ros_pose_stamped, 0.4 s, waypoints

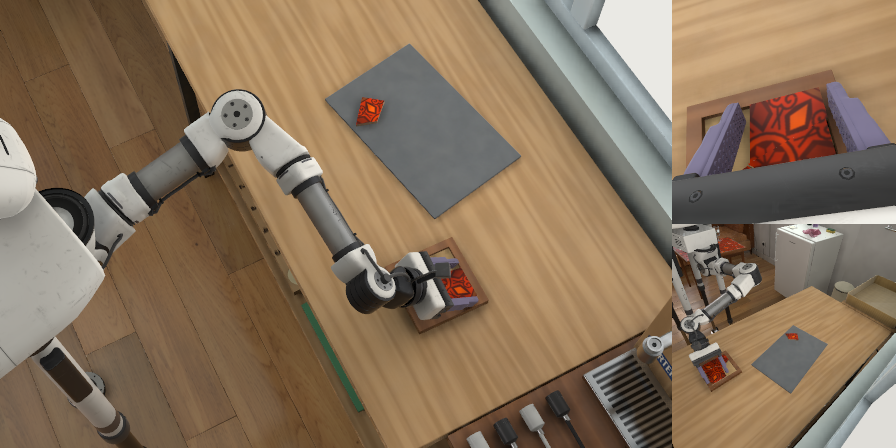R 737 -446 30, 75 -27 -60, -33 -94 0, 69. Camera 110 -835 1716, 29 33 -90, 74 -67 -1
pose: {position: {x: 0.7370, y: -0.4462, z: 0.0303}, orientation: {x: 0.883, y: -0.152, z: 0.438, w: 0.076}}
gripper: {position: 0.0694}

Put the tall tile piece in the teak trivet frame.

pose: {position: {x: 0.7441, y: -0.4251, z: 0.0620}, orientation: {x: 0.881, y: -0.152, z: 0.442, w: 0.075}}
